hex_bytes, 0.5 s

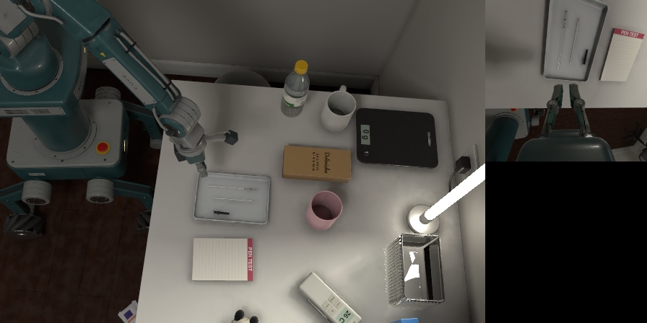R -63 1119 458, 20 96 -19, 16 -23 -96, 10. Base. Camera 1239, 3 92 39, 100 -3 0

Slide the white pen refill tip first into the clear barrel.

8948B8A509C191CB1ADB8800800800
